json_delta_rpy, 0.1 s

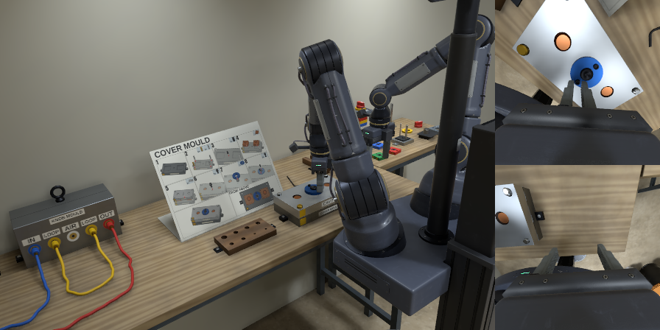R 319 -158 134, 0 0 -100, 1 -100 0, 77. L 352 77 86, 0 0 -100, 68 -73 0, 14. Base. Camera -566 901 732, 78 -47 -41, -54 -84 -7

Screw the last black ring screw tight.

{"left": {"position": {"x": -0.4, "y": 0.5, "z": 0.3}, "rotation": {"roll": -0.1, "pitch": 0.0, "yaw": -5.2}, "grip": 0.00}}
